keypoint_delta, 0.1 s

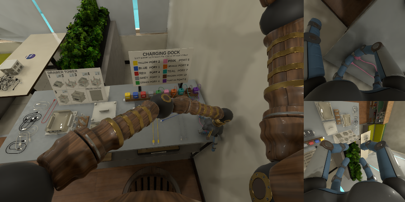R -130 76 508, -71 71 0, -50 -50 71, 56, tips 0 -38 179, 38 0 179, 0 38 179, -38 0 179. L 411 883 336, 0 100 1, -99 0 -13, 9, tips 0 14 163, 123 0 174, 1 -14 163, -136 0 166. Base. Head 0 54. Camera 886, 0 81 58, 100 0 0

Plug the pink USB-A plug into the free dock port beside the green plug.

R500500500498498503502502497t500500500i500500500m500501500r500500500 L500493500509500499492501497t500491493i495500502m499513489r508500505 B500500500 E500500
